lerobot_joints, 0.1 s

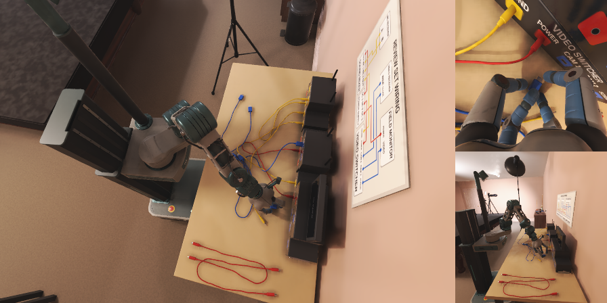R joints -38 81 34 112 -13 11 62, 574 -161 25, 41 -9 -91, -18 -98 2, 30, tips 0 -22 157, 45 0 157, 0 27 166, 7 0 143. Torso joints 572. Base. Camera 506 -336 1064, -13 36 -92, 99 11 -10
{"j1.pos": -37.6, "j2.pos": 81.1, "j3.pos": 34.3, "j4.pos": 112.3, "j5.pos": -12.7, "j6.pos": 11.3, "j7.pos": 61.8, "grip.pos": 19, "thumb_x.pos": 0.0, "thumb_y.pos": -22.2, "thumb_z.pos": 157.3, "index_x.pos": 44.8, "index_y.pos": 0.0, "index_z.pos": 157.1, "middle_x.pos": 0.0, "middle_y.pos": 26.7, "middle_z.pos": 166.3, "ring_x.pos": 7.3, "ring_y.pos": 0.0, "ring_z.pos": 142.7, "t1.pos": 572.2, "forward.pos": 0.0, "left.pos": 0.0, "turn_left.pos": 0.0}

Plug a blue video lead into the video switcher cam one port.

{"j1.pos": -37.2, "j2.pos": 81.0, "j3.pos": 34.3, "j4.pos": 112.5, "j5.pos": -13.2, "j6.pos": 12.7, "j7.pos": 62.1, "grip.pos": 19, "thumb_x.pos": 0.0, "thumb_y.pos": -21.7, "thumb_z.pos": 157.3, "index_x.pos": 47.0, "index_y.pos": 0.0, "index_z.pos": 157.0, "middle_x.pos": 0.0, "middle_y.pos": 27.5, "middle_z.pos": 166.6, "ring_x.pos": 6.7, "ring_y.pos": 0.0, "ring_z.pos": 143.6, "t1.pos": 571.8, "forward.pos": 0.0, "left.pos": 0.0, "turn_left.pos": 0.0}
